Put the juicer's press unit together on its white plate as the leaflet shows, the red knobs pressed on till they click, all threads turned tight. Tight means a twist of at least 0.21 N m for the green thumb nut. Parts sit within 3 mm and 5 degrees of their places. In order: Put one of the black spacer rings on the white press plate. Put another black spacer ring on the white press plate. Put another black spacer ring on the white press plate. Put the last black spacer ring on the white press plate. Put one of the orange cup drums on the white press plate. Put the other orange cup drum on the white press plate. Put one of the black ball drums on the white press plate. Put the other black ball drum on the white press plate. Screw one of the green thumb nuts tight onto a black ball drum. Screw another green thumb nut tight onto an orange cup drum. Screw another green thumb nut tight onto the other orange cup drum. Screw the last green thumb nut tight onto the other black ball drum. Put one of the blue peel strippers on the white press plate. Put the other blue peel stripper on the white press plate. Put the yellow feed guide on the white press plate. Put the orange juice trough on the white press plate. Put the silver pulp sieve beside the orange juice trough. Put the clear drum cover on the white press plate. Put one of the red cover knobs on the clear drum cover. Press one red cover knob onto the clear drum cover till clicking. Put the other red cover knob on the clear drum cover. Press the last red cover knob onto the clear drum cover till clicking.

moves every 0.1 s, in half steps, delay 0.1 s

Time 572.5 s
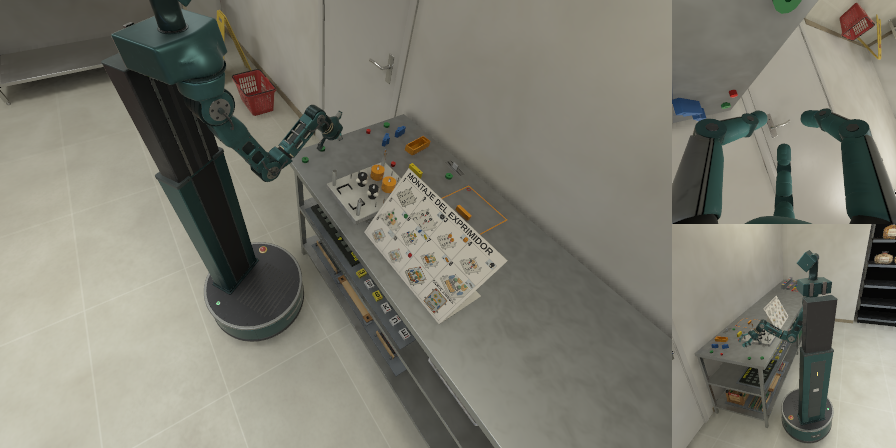C552 R503719560513548587441433546046t500469652i527516652m473516652e442707476

R407552486453418461500
R416550475451420460500
R426548464451420460500
R437546457451418460500
R453540449451418460500
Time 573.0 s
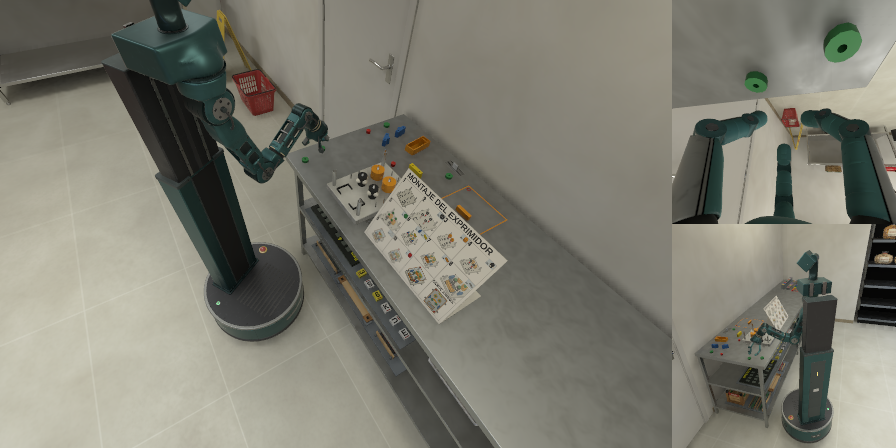C552 R480733553483582554403476506046t500469652i527516652m473516652e436708476

R463532446452420458500
R476526448455426462500
R486518454460432465500
R495514463469448474500
R499512477478466481500
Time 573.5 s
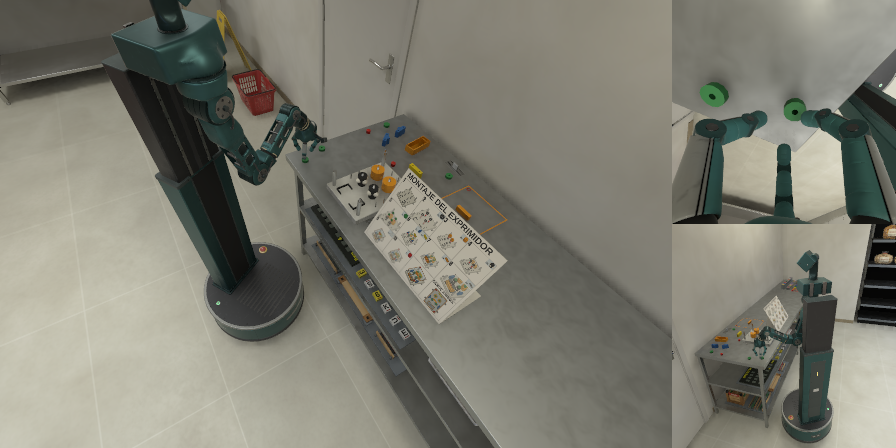C552 R473741539494600507415499447046t500469652i527516652m473516652e431710474

R501508489490482490500
hold
hold
hold
R499510497499502502500
R500522496t500502500i498499500m502499500
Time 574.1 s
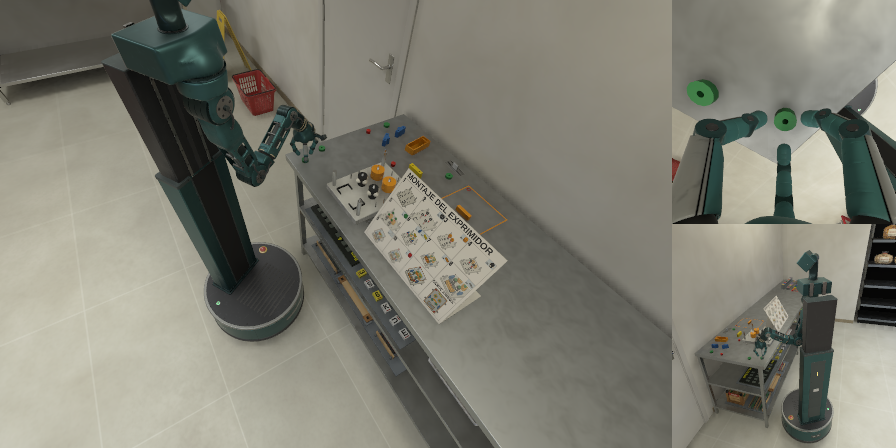C552 R473742537500600500422500437046t500469652i527516652m473516652e429711473

R500526496t500501500
R499524497t500506499i493496498m507496498
R500518500t500503500i497499500m502499500
R500512500t500504499i496497499m505497499
Rt500500501i500500501m500500501
